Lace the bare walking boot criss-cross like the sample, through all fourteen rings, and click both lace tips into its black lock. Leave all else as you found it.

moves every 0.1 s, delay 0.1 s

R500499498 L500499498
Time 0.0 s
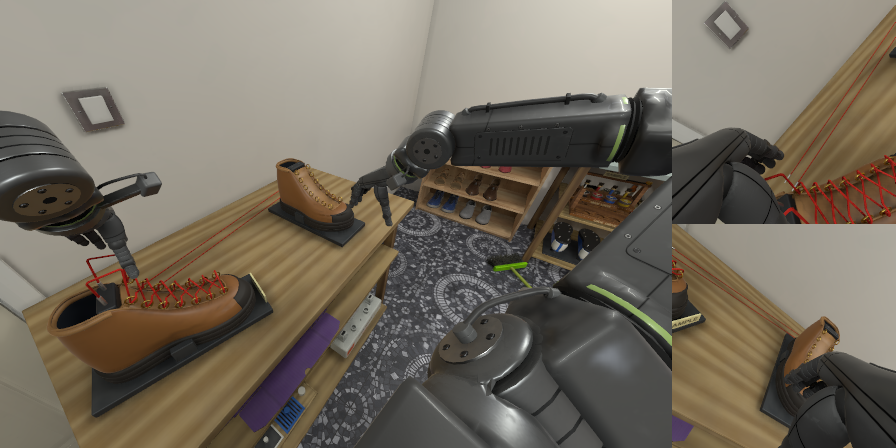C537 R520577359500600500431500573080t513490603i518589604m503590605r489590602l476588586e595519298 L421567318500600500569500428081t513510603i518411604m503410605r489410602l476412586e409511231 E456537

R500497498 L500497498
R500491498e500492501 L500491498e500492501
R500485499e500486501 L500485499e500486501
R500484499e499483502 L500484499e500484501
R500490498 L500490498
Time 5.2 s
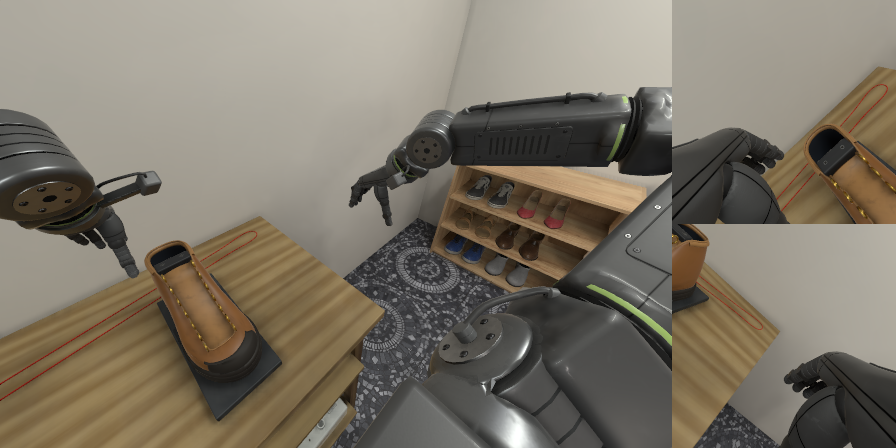C537 R520576359500600500431500573080t513490603i518589604m503590605r489590602l476588586e595518297 L421566318500600500569500428081t513510603i518411604m503410605r489410602l476412586e409511231 E456537

B502491502
B502490502
B502489501
B502489501
B502490502
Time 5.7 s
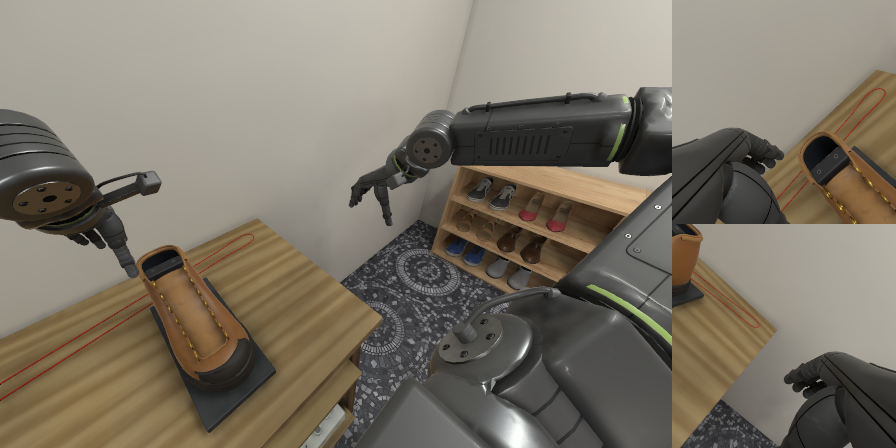C537 R521576359500600500431500573080t513490603i518589604m503590605r489590602l476588586e595518297 L421566318500600500569500428081t513510603i518411604m503410605r489410602l476412586e409511230 E456537

B503490502
B503489502
B502489502
B502490502
B502490501
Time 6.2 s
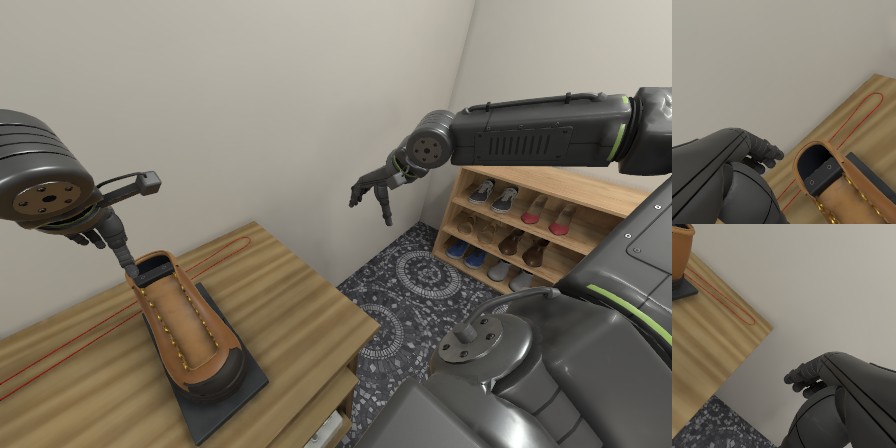C537 R521577359500600500431500573080t513490603i518589604m503590605r489590602l476588586e595518297 L421566318500600500569500428081t513510603i518411604m503410605r489410602l476412586e409511230 E456537

B502490501
B502491502
B502492502
B502492501
B502492501
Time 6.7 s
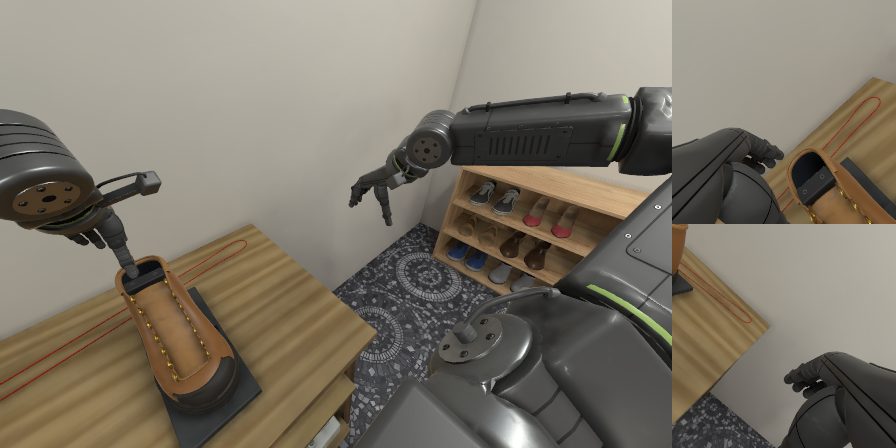C537 R520576359500600500431500573080t513490603i518589604m503590605r489590602l476588586e595518297 L421566318500600500569500428081t513510603i518411604m503410605r489410602l476412586e408511230 E456537

B502493501
B501494501
B501495501
B501496501
B501496501
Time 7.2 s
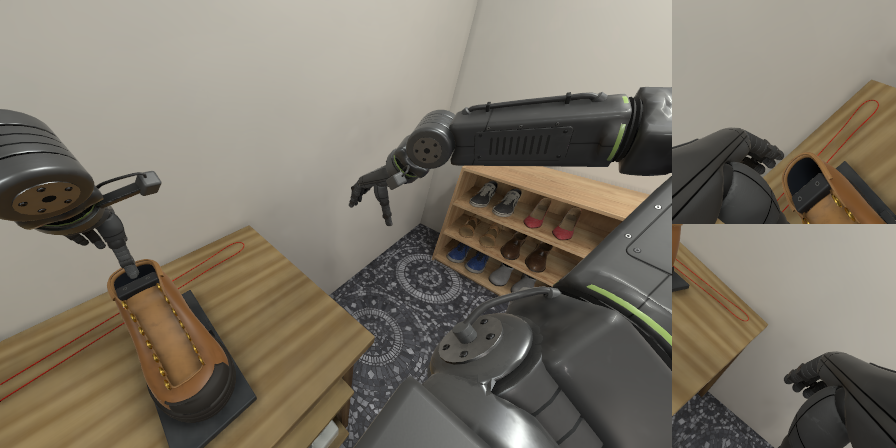C537 R520576359500600500431500573080t513490603i518589604m503590605r489590602l476588586e595518297 L421566318500600500569500428081t513510603i518411604m503410605r489410602l476412586e409511231 E456537

hold
B500498500
hold
hold
hold
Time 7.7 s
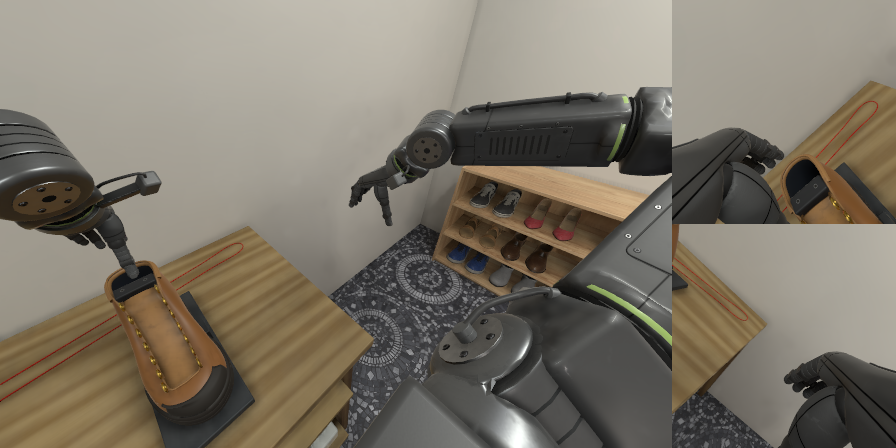C537 R520576359500600500431500573080t513490603i518589604m503590605r489590602l476588586e595518297 L421566318500600500569500428081t513510603i518411604m503410605r489410602l476412586e409511231 E456537

hold
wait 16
Li499500500m500511500r500504501
Li497500500m500533492r500524499l501513505
Li496500500m501547473r501550481l504539502
Li496500500m502539461r502549459l506553481
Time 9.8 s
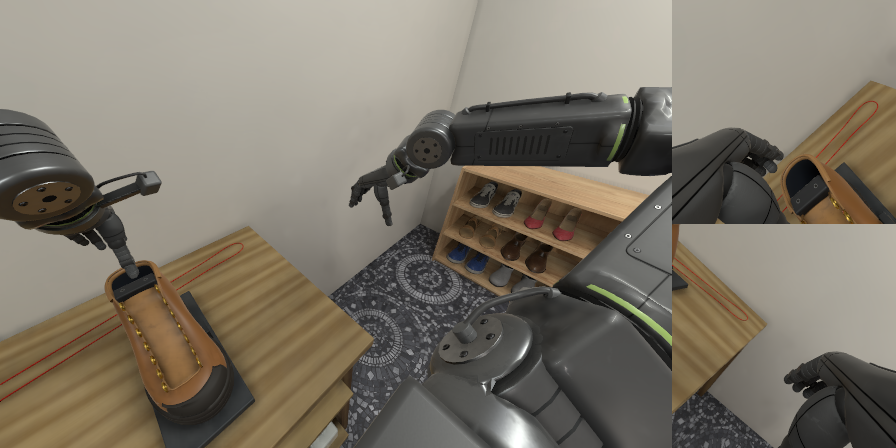C537 R520576359500600500431500573080t513490603i518589604m503590605r489590602l476588586e595518298 L421566318500600500569500428080t513510603i517411604m503425604r489418603l477415587e409511231 E456537

Lm502519467r502528457l504539461
Lr501507473
Ll500500483
Lr500500497l501500496
Ll501500498
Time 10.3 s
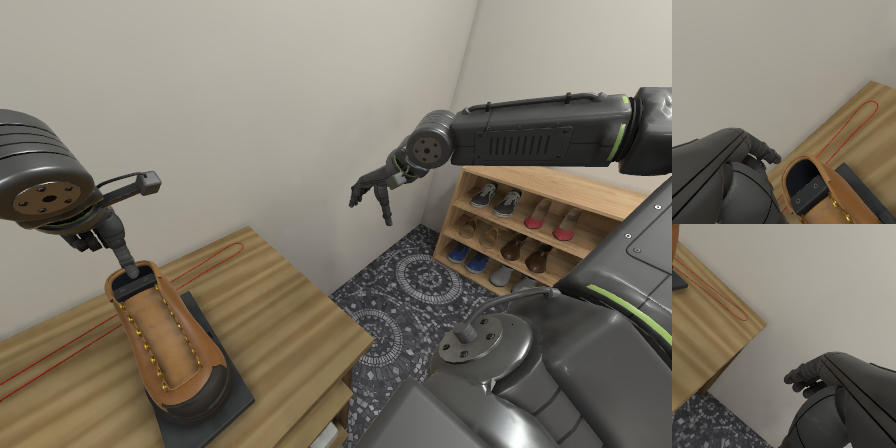C537 R520576359500600500431500573080t513490603i518589604m503590605r489590602l476588586e595518298 L421566318500600500569500428060t513511603i513412604m505463563r491466557l482468553e409511231 E456537

Ri499500500m500489500r500496501
Ri497500500m500467492r500476499l501487505
Ri496500500m501453473r501450481l504461502 Ll500500499
Ri496500500m502461461r502451459l506447481
Rm502481467r502472457l505461461
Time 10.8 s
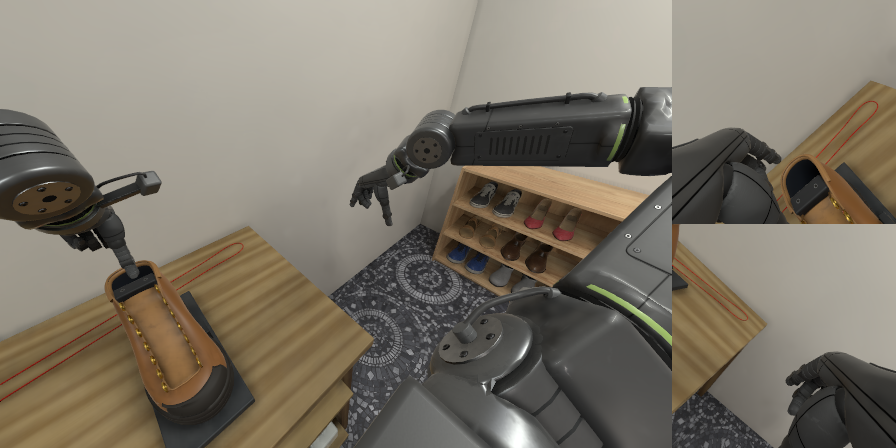C537 R520576359500600500431500573066t513490603i514589604m504547588r490549593l479560591e595518298 L421566318500600500569500428060t513511603i513412604m506463563r491466556l482468551e409511231 E456537

Rr501493473l502484466 Ll500499499
hold
Rm500500498r500501497
Rr500500499l501500498 L496499496500500499500t500496501i500505501
Rr500500499 L485499491500499496500t500492500i500510497
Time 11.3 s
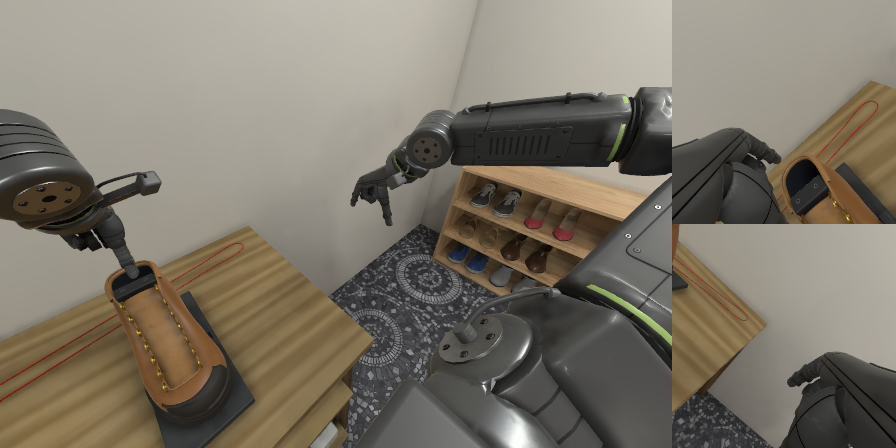C537 R520576359500600500431500573060t513489603i513589604m505537563r491534556l482532553e595518298 L421566318500600500569500428060t513511603i513413604m505463563r491466556l482467550e409511231 E456537

L472500485500499493500t500489496i500512491
Rl500500499 L459500479500498490500t500487490i500509488
L450500474500498488500t500488488i500509489e472516466
L445499472500498486500t500489490i501510494e473518464
Rl500501499 L444500471500498485500t501489495i501510497
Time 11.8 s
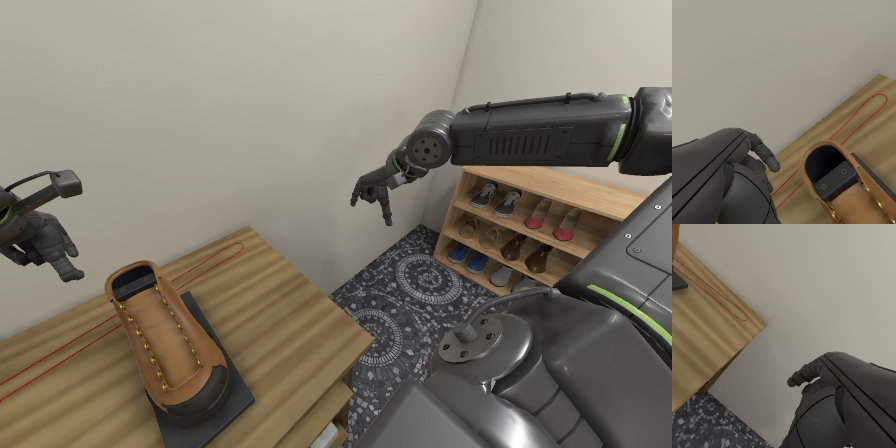C537 R520576359500600500431500573061t513489603i513589604m505537562r491534555l482532551e595518298 L406566311514599500570490429032t513492594i513431593m506463563r491466556l482467550e400515222 E456537

L443500471500497486500t501490498i501509499
L443501471500497486500t501489499i501511500
L443501471500497487500t501492500i501505500
L445503471500498488500i501505500e488520482
L447509472500498492500t500498500i500501500e491517485
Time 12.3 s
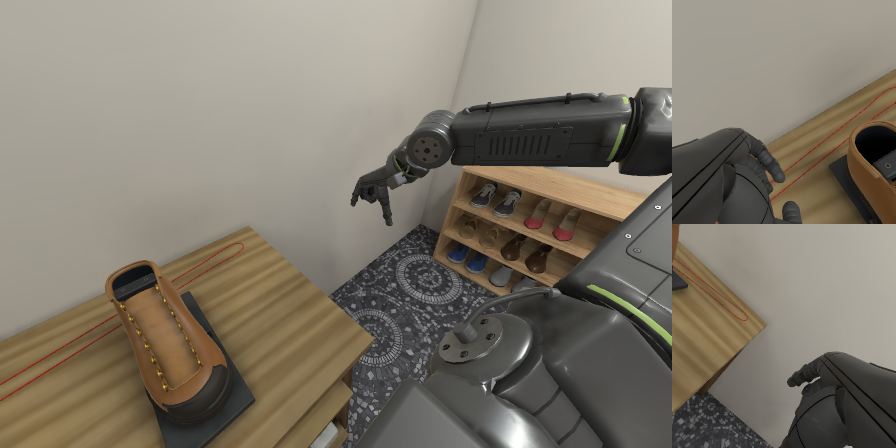C537 R521576359500600500431500573061t513489603i513589604m505537562r491534555l482533550e595519298 L381567299535594500569474432010t514477591i515445592m506464563r491466556l482467550e390525208 E456537

L450516473501498497500t499504499i500505499m500500499r500500499l500500499e492516486
L453524475501498504500t500502500i500501500r501500500l501500500e493515486
L455530476500498509500t500501500r501500500
L457534476500498512500t500497499i500502499m500500499r500500499l501500500
L458536476500498513500t500497500i500499500m500500501r499500500
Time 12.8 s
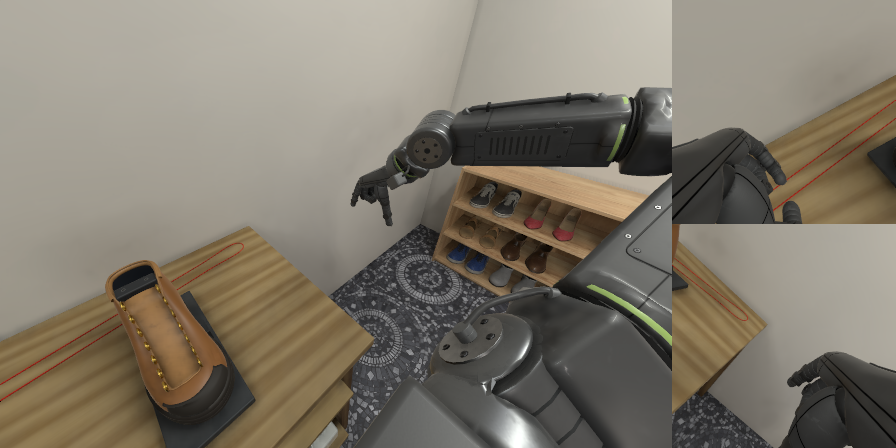C537 R521576359500600500431500573061t513489603i513589604m505537562r491534555l482533550e595519298 L359576288534594502571476434010t514478591i515448591m506464562r492466555l483467550e386533201 E456537

L459537477501498513500t500499500i500501500m500500501
L459537477500499513500i500499501l500500501
L459537477500499513500t500499500i500501500e497515490
L459537477501498514500t500498500i500499500e497514492
L459537477501498514500
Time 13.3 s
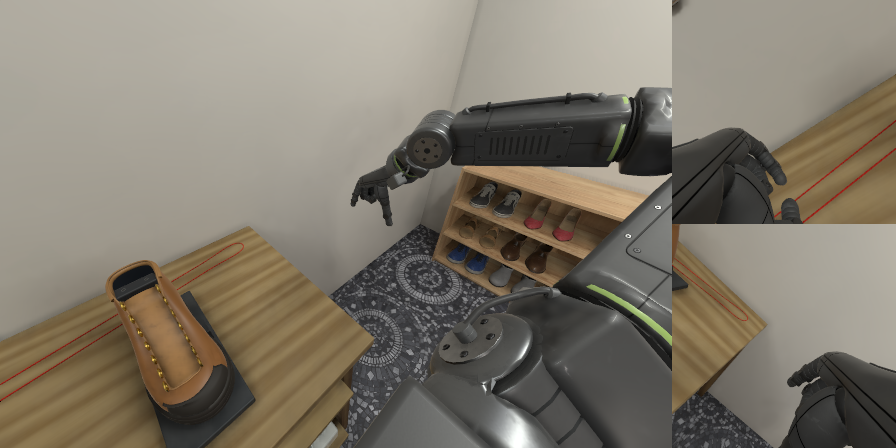C537 R521576359500600500431500573061t513489603i513589604m505537562r491534555l482533550e595519298 L339593279516599503575490435007t514475590i515448591m506464563r491466555l482467550e384541195 E456537

L461537478501498513500
L464536480500499512500
L470535483500499510500
L478534488500499508500
L486532492501499505500
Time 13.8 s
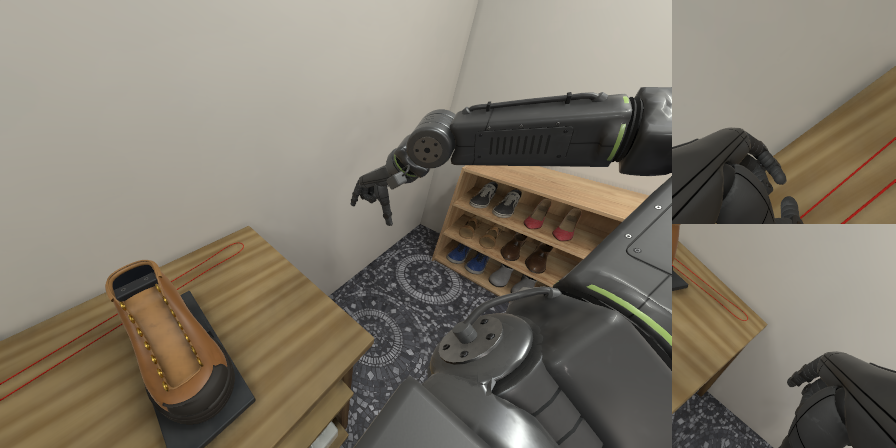C537 R521576359500600500431500573061t513489603i513589604m505537562r491534555l482533550e596519298 L322610270498600504577504437006t514474590i515447591m506464563r491466556l482467550e383548193 E456537

L494528496
L499522498
L501516499e500504506
L501509500
L501504500
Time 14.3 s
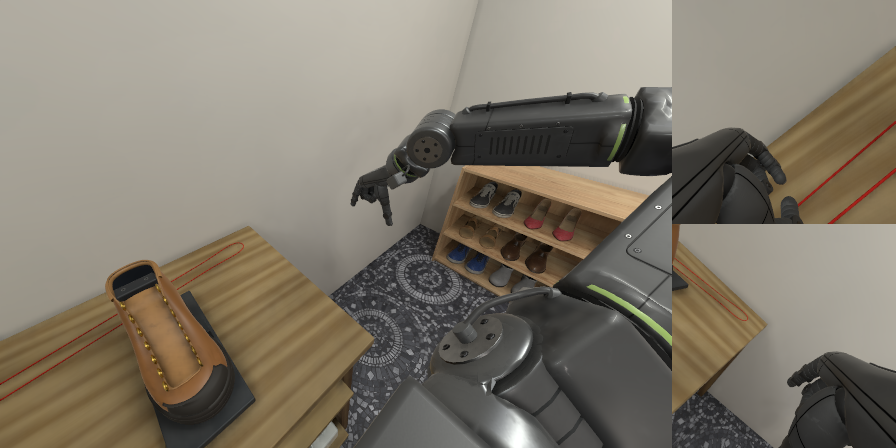C537 R521576359500600500431500573061t513489603i513589604m505537562r491534555l482533550e596518298 L320621269495600505577507437006t514474590i515447591m506464563r491466556l482467550e383554195 E456537

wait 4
L501499499
R501499498 L501498499
hold
hold
hold
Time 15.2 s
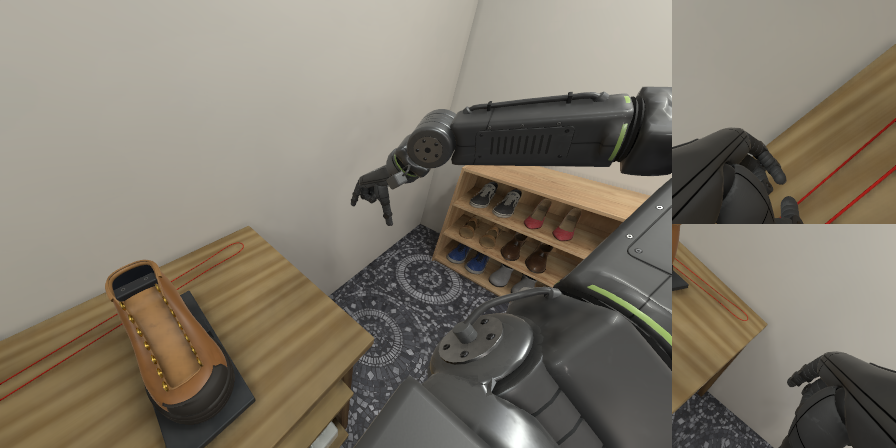C537 R521576359500600500431500573061t513489603i513589604m505537562r491534555l482533550e596518298 L320621269495600505577507437006t514474590i515447591m506464563r491466556l482467550e383554195 E456537

L501505499
L502511498
L502517498
L502521498
L502522499
L502521499
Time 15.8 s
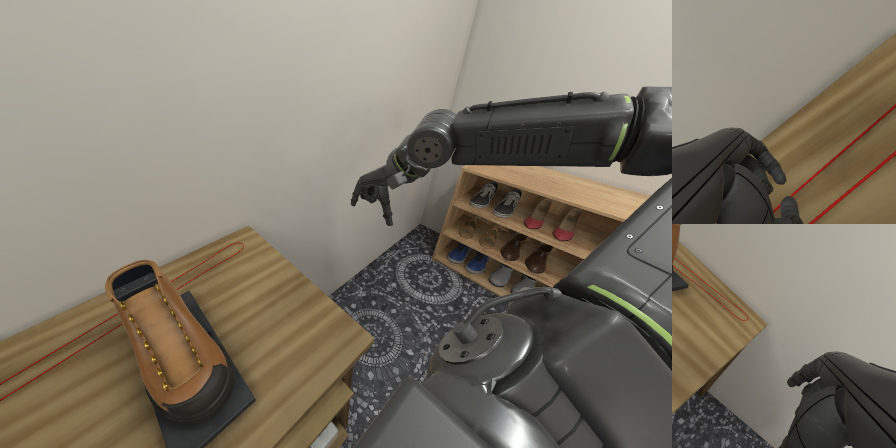C537 R521576359500600500431500573061t513489603i513589604m505537562r491534555l482533550e596518298 L320626269495600505577507437006t514474590i515447591m506464563r491466556l482467550e382556196 E456537

L502516498
L502511498499500500500
L501506499
hold
hold
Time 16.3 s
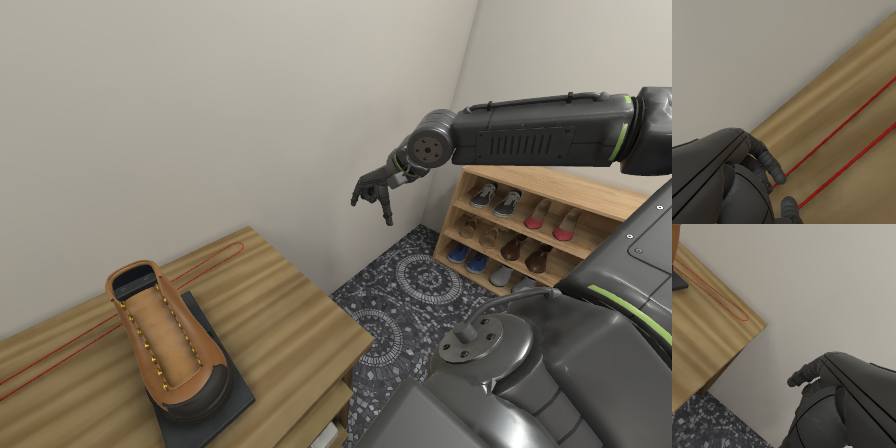C537 R521576359500600500431500573061t513489603i513589604m505537562r491534555l482533550e596518298 L321633268495600504577506437006t514474590i515447591m506464563r491466556l482467550e383560198 E456537

L501499499
hold
L501500499
L500505499
L500510500501500501500
L500513500
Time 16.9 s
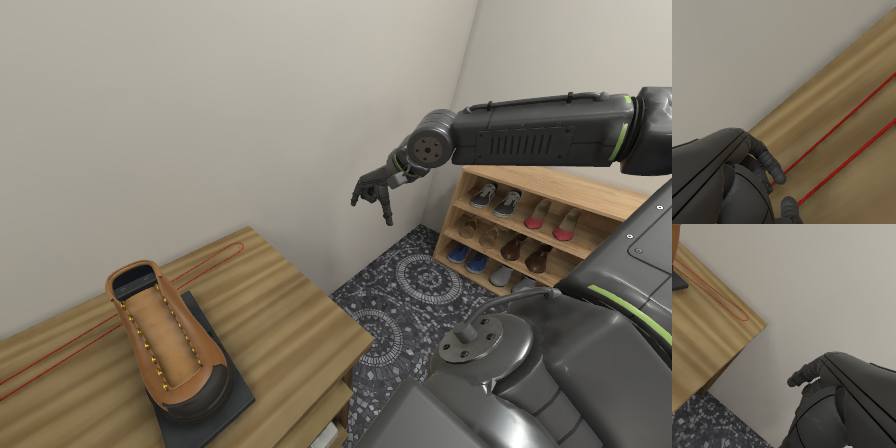C537 R521576359500600500431500573061t513489603i513589604m505537562r491534555l482533550e596518298 L321635268495600504577506437006t514474590i515447591m506464563r491466556l482467550e383560198 E456537

L500513500
L500511499
L500508500
L500506499
L501504499
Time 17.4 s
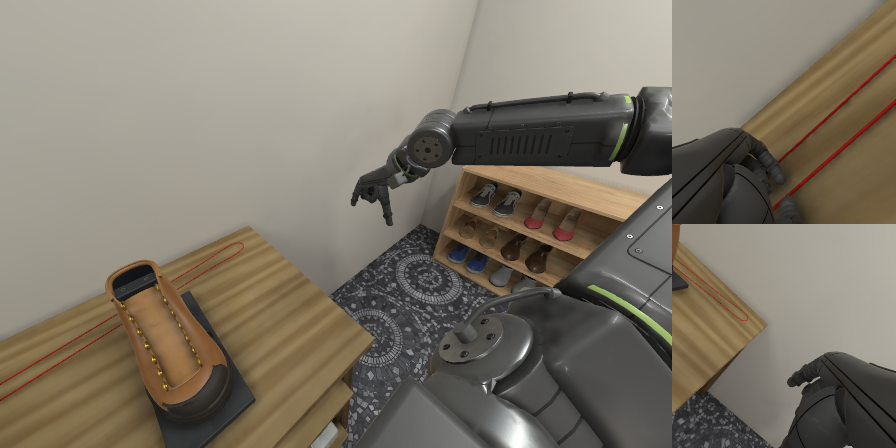C537 R521576359500600500431500573061t513489603i513589604m505537562r491534555l482533550e595518298 L320640269494600505577508437006t514474590i515447591m506464563r491466556l482467550e383564200 E456537

hold
L500504500
Lt501500500i500502499m500500499l500500499
Lt501497500i501504499m500500497r500500497l500500498
hold
Lm500500497l501500498
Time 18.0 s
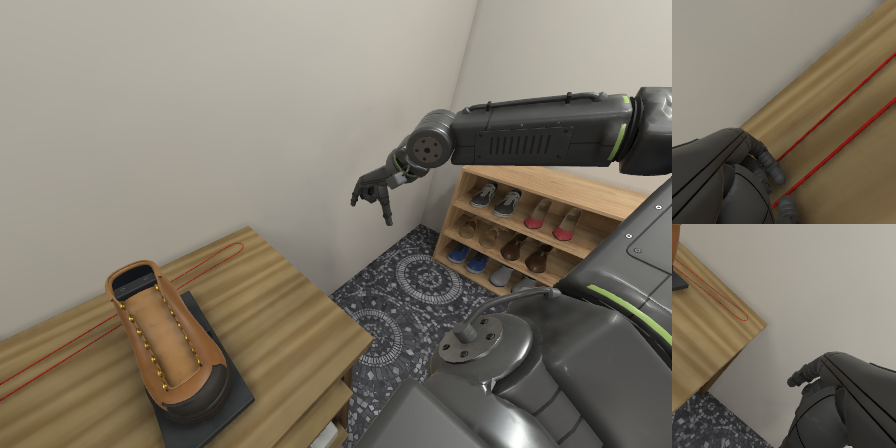C537 R520576359500600500431500573061t513489603i513589604m505537562r491534555l482533550e595518298 L320640269494600505577508437004t514473588i515449590m506463561r491466555l482467549e383564201 E456537

Li500501500m500500497r500500498l501500498
Lt500500502i499499501r500500498
Lt500501502m500500498r500499498l500500498
R499499499 Lt500502502i499498501m499500500r500499499l500499499
Lm500500501r500499501
Lm500500502l500500501
Li499498501m500500502r500500502l500501502
Lt500503502m500500502
L500502499t501499501i500502500
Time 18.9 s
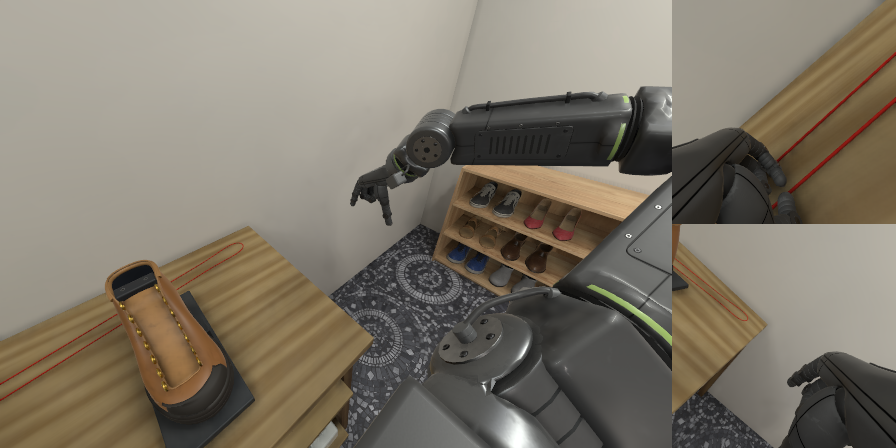C537 R520576359500600500431500573061t513489603i513589604m505537562r491534555l482533550e595518298 L320640269494600505577508437001t514471588i515450590m505464559r492466553l482467548e383564201 E456537

L500501499t501498501i501503500m500500499r500500499l501499499
L500500499m500500497r500500498l501499498
Li500502500
Lt500498501i500502500m500500497r500500498l500500498
Lt500498500r500500498l500500498
Li500502500m500499498
Lt500498500i500502500r500499498l500499499
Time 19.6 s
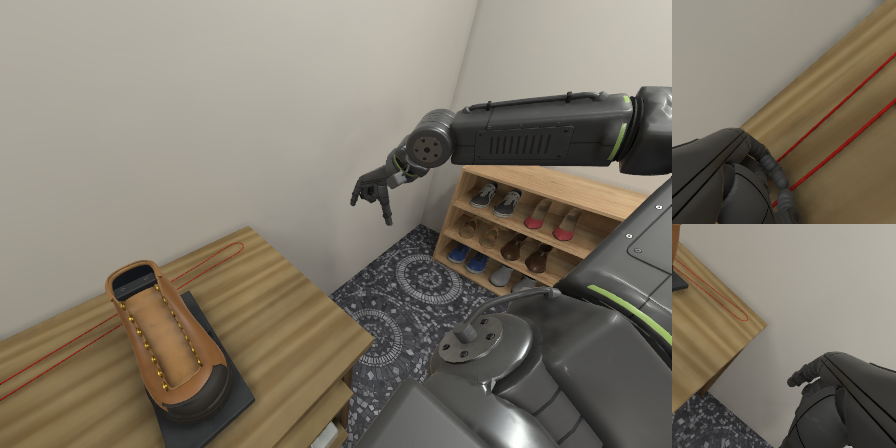C537 R520576359500600500431500573061t513489603i513589604m505537562r491534555l482533550e595518298 L320640269494600505577508437000t515467588i516454590m505464555r492466550l482466545e383564200 E456537

L501500499
Li500502500
Lt500498500
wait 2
Li500503499
L501500499
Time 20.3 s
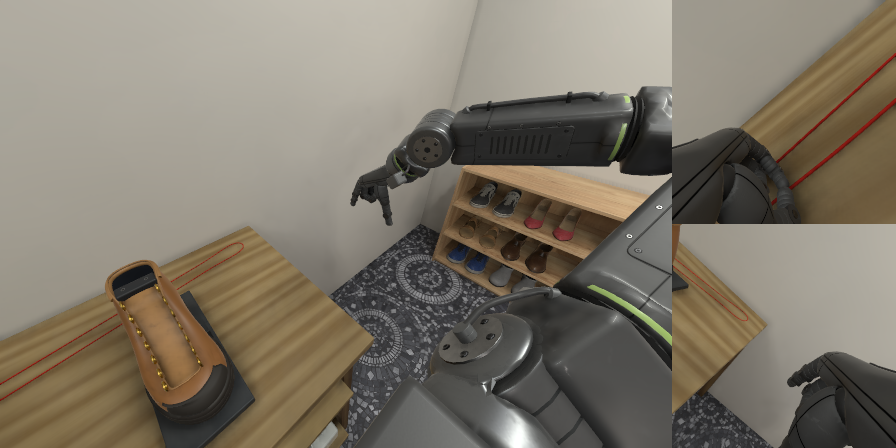C537 R520576359500600500431500573061t513489603i513589604m505537562r491534555l482533550e595518298 L320640269494600505577508437000t515466589i516455590m505463555r492465548l482465544e383564200 E456537

hold
hold
hold
Lt500498499
hold
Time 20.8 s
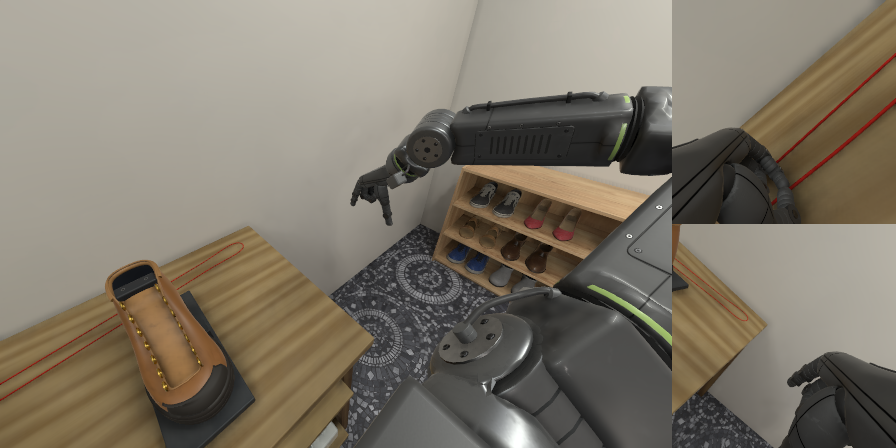C537 R520576359500600500431500573061t513489603i513589604m505537562r491534555l482533550e595518298 L320640269494600505577508437000t515466589i516455591m505463555r492465548l482465544e383564200 E456537

hold
hold
hold
hold
hold
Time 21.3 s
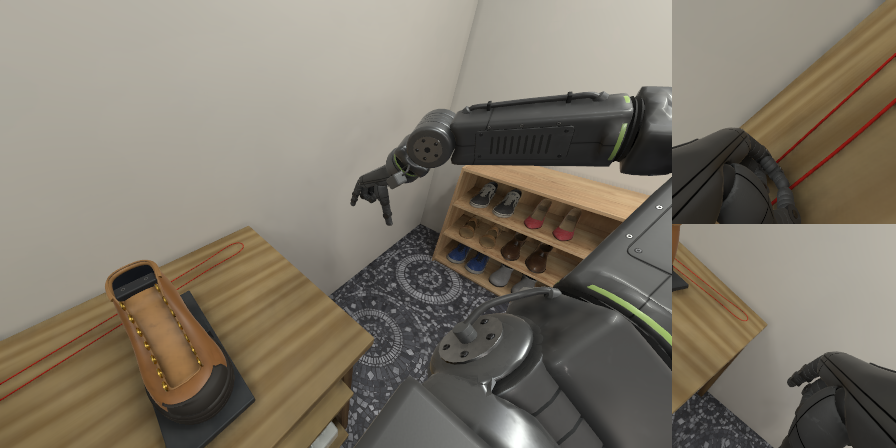C537 R520576359500600500431500573061t513489603i513589604m505537562r491534555l482533550e595518298 L320640269494600505577508437000t515466589i516455591m505463555r492465548l482465544e383564200 E456537

hold
hold
hold
L500497499
L500495499
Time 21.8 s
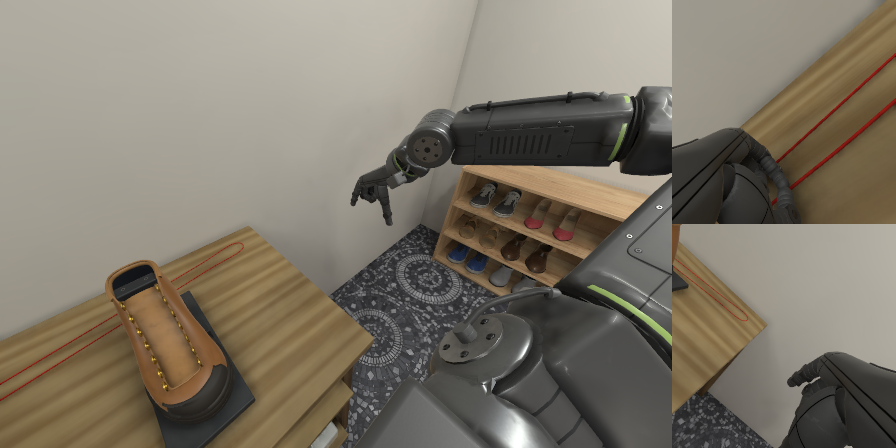C537 R520576359500600500431500573061t513489603i513589604m505537562r491534555l482533550e595518298 L320640269494600505577508437000t515466589i516455591m505463555r492465548l482465544e383564200 E456537

L500491499
L501489499e499491500
L501486499e499491498
L501483499e499490497
L501479499
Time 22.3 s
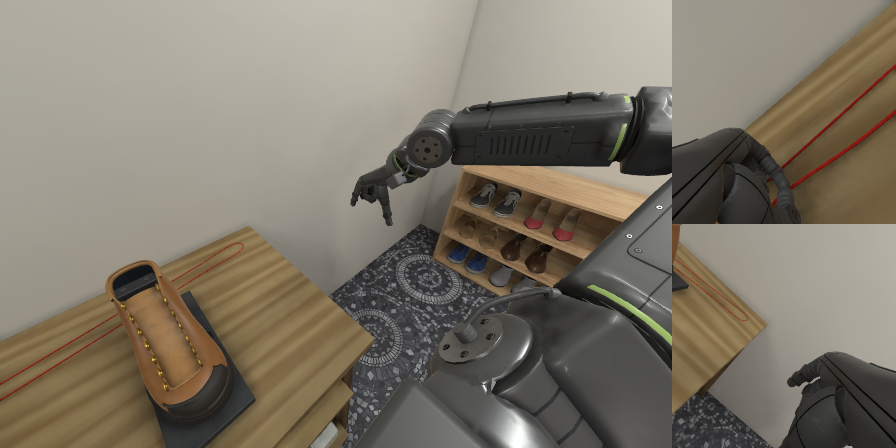C537 R521576359500600500431500573061t513489603i513589604m505537562r491534555l482533550e596518298 L320636269494600505577508437000t515466589i516455591m505463554r492465548l482465544e383561199 E456537

L501476499
L501483500
L501491500
hold
hold
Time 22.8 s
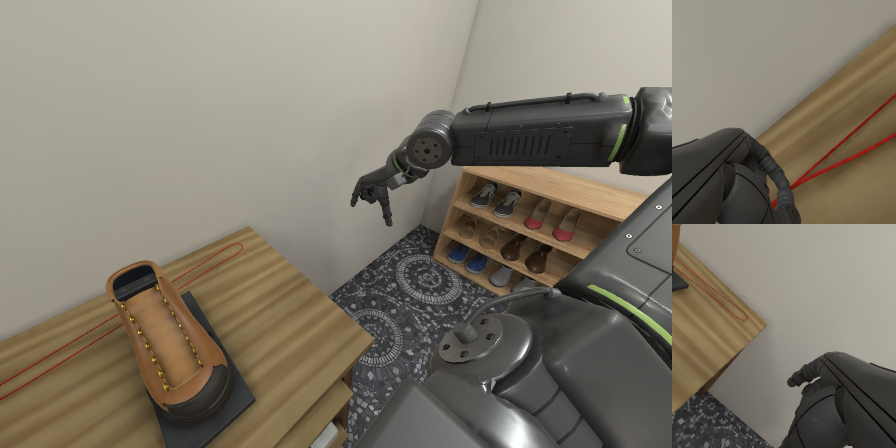C537 R520576359500600500431500573061t513489603i513589604m505537562r491534555l482533550e595518298 L320629269494600505577508437000t515466589i516455591m505463554r492465548l482465544e382558197 E456537

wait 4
R502500499
hold
hold
R501499499
hold
hold
R501498499 L501498499
R501494499e499495501 L501493499e500494501
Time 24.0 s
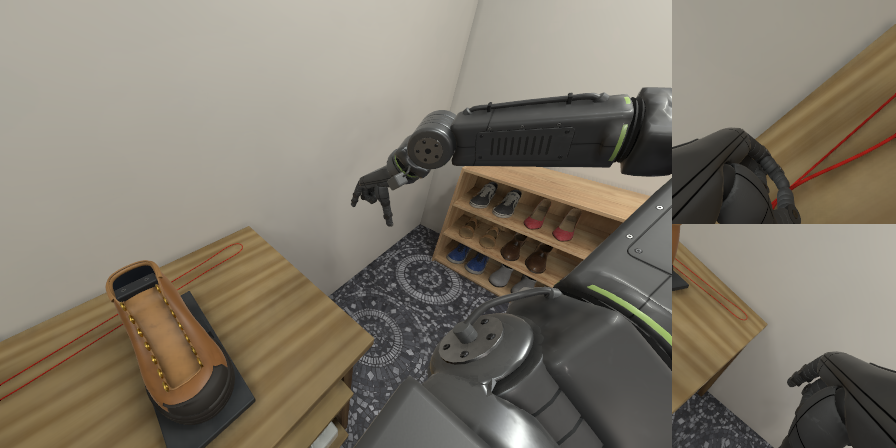C537 R521576359500600500431500573061t513489603i513589604m505537562r491534555l482533550e596518297 L320629269494600505577507437000t515466589i516455591m505463554r492465548l482465544e383558197 E456537

R501488499e499489501 L500487499e500487502
R501481499e499482502 L500480499e500481502
R501474499e500477501 L501474499e500477501
R500469499e500475501 L501469499e500473499
R500470499e500475501 L501470499e500474500
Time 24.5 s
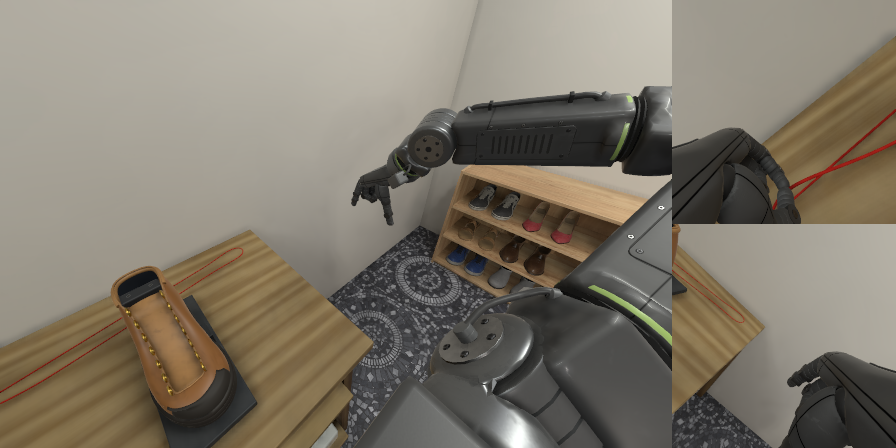C537 R521576359500600500431500573061t513489603i513589604m505537562r491534555l482533550e596518297 L320628269494600505577507437000t515466589i516455591m505463554r492465548l482465544e383557197 E456537

R500471499e499475501 L501471499e500474501
R501475499e499476501 L501475499e500476501
R501477499e499476501 L501476499e500477502
R501477499e500477502 L501476499e500478502
R501475499e500475502 L501475499e500476502
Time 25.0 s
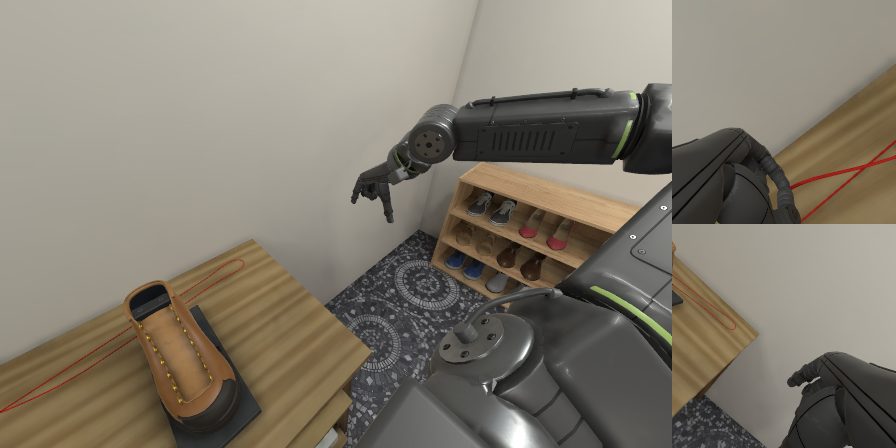C537 R521574359500600500431500573061t513489603i513589604m505537562r491534555l482533550e596518297 L320627269494600505577508437000t515466589i516455591m505463554r492465548l482465544e383556196 E456537

R501473499e500474501 L500473499e500475501
R501473499e499474501 L500473499e500475502
R501474499e499475501 L501474499e500476501
R501475499e499476502 L501475499e500476502
R501476499e499475502 L501475499e500476502
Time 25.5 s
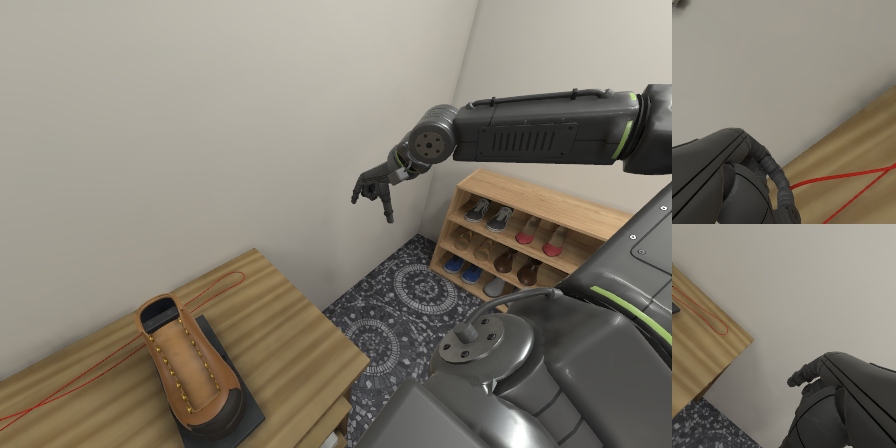C537 R521574359500600500431500573061t513489603i513589604m505537562r491534555l482533550e596518297 L320627269494600505577507437000t515466589i516455591m505463554r492465548l482465544e383556196 E456537

R501474499e499475502 L501474499e500475502
R501474499e499474502 L501474499e500475502
R500476499e499474502 L501476499e500476503
R500481499e499475503 L501481499e500479504
R500488499e499483502 L501488500e500486503
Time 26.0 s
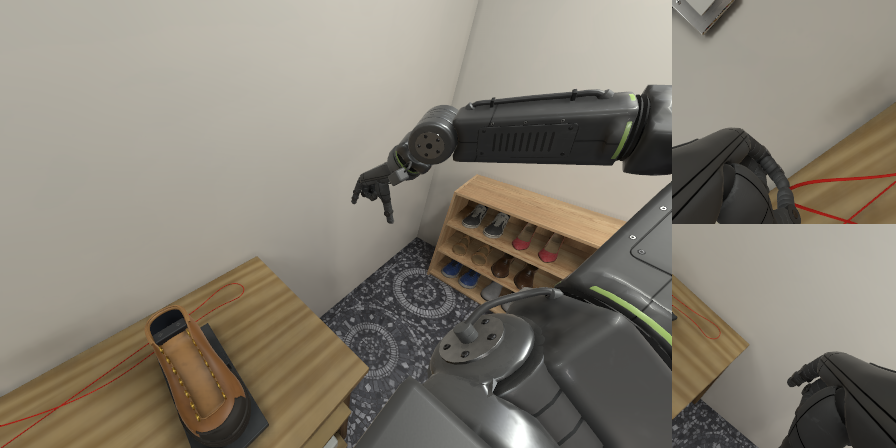C537 R521575359500600500431500573061t513489603i513589604m505537562r491534555l482533550e596518297 L320628268494600505577507437000t515466589i516455591m505463554r492465548l482465544e383557196 E456537

R501494499
hold
L501498499
hold
hold
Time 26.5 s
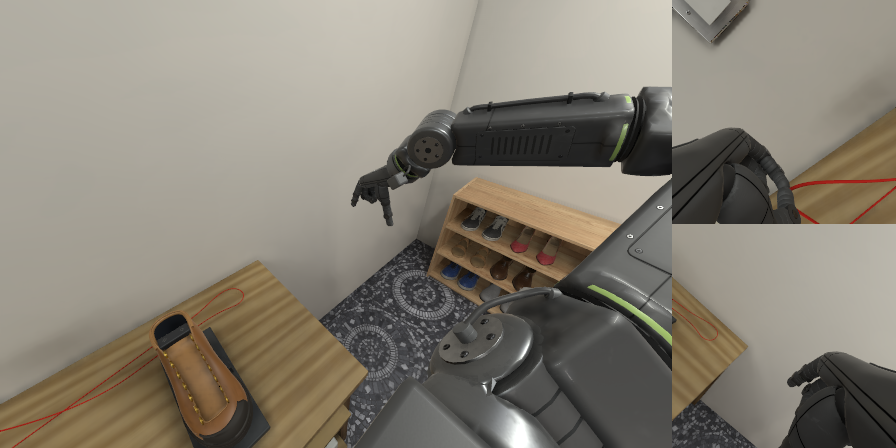C537 R521576359500600500431500573061t513489603i513589604m505537562r491534555l482533550e596518297 L320629269494600505577507437000t515466589i516455591m505463554r492465548l482465544e383557197 E456537

hold
hold
hold
hold
hold
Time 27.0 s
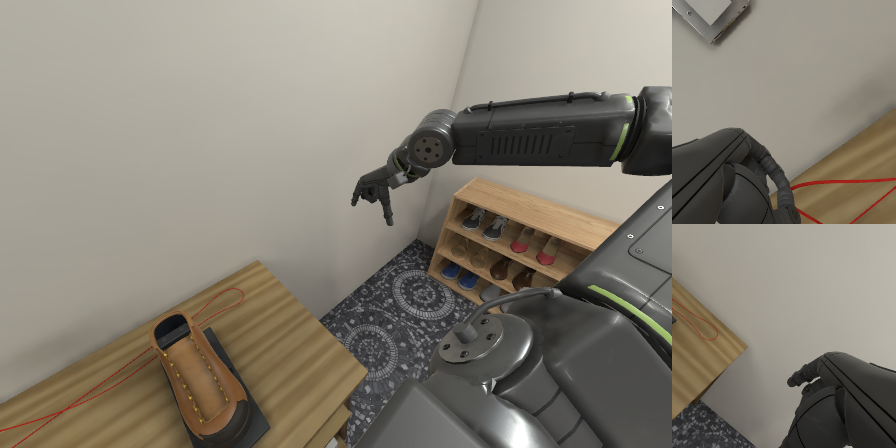C537 R521576359500600500431500573061t513489603i513589604m505537562r491534555l482533550e596518297 L320629269494600505577507437000t515466589i516455591m505463554r492465548l482465544e383557197 E456537

B494500500
B480499499
B465499498
B456499498
B456499498
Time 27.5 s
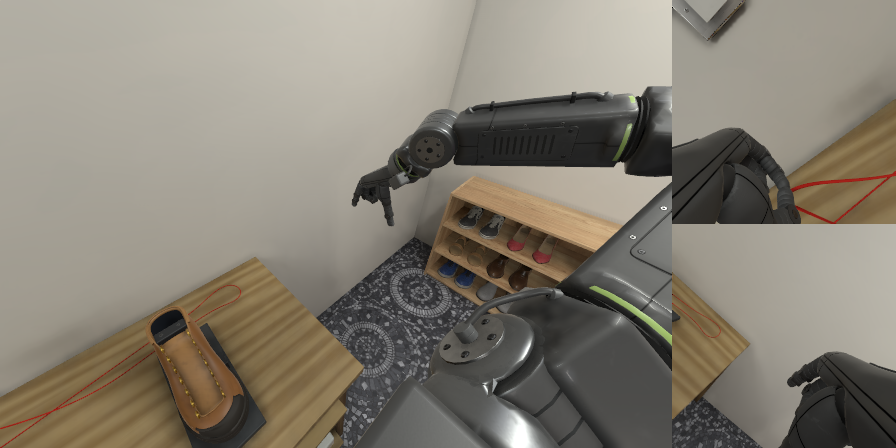C538 R522576358501600499431501573061t513489603i513589604m505537562r491534555l482533550e599518294 L322630267495600504577507437000t515466589i516455591m505463554r492465548l482465544e385556193 E456537

B466499498
B483499499
hold
hold
hold
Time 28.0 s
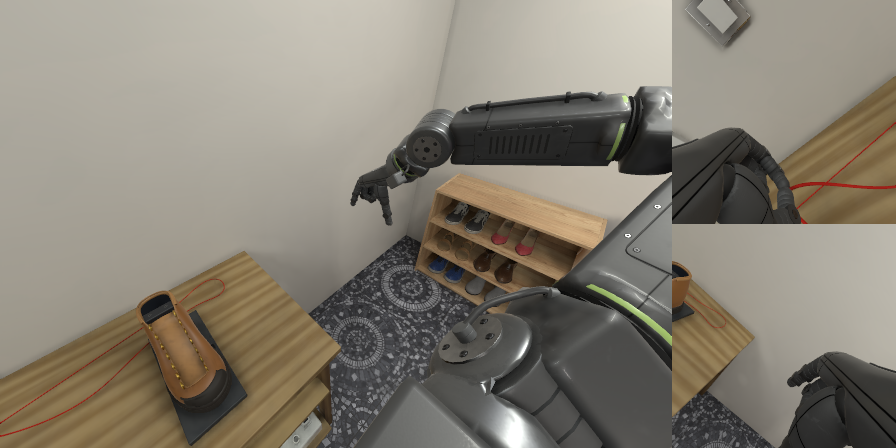C537 R520576360500600500431500573061t513489603i513589604m505537562r491534555l482533550e593519300 L319628270494600505577508437000t515466589i516455591m505463554r492465548l482465544e380558200 E456537

hold
hold
hold
hold
hold
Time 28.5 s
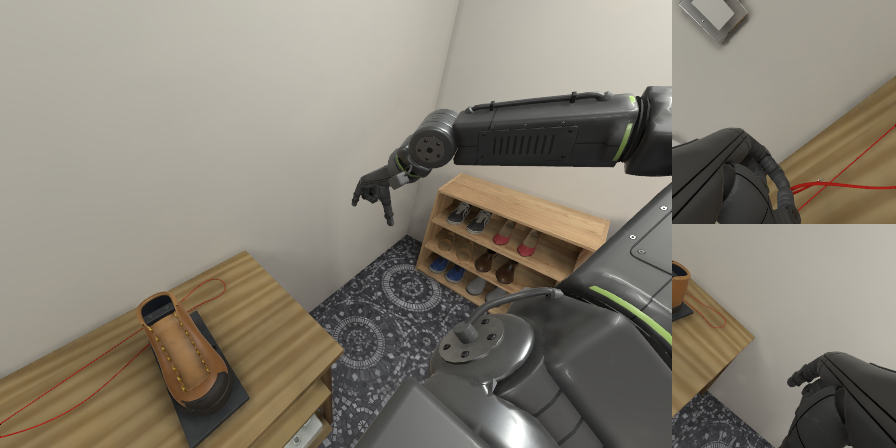C537 R521576359500600500431500573061t513489603i513589604m505537562r491534555l482533550e595518298 L320628269494600505577508437000t515466589i516455591m505463554r492465548l482465544e382557197 E456537

hold
hold
hold
hold
hold
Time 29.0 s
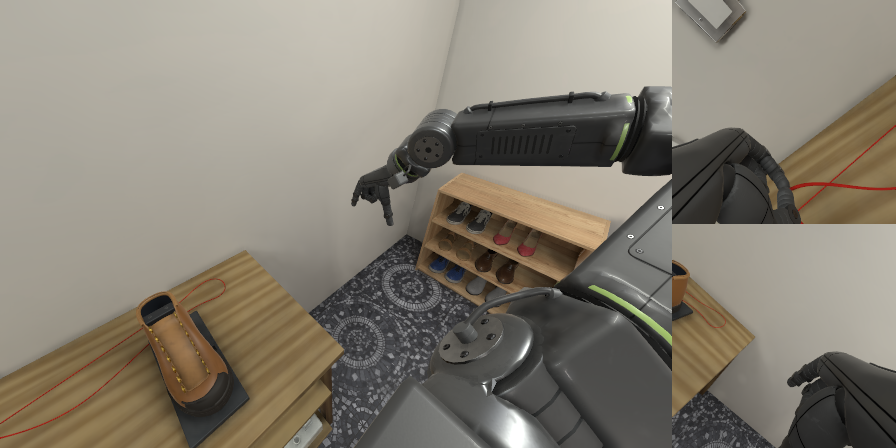C537 R521576359500600500431500573061t513489603i513589604m505537562r491534555l482533550e596518297 L320629268494600505577507437000t515466589i516455591m505463554r492465548l482465544e383557196 E456537

hold
hold
hold
hold
E514504
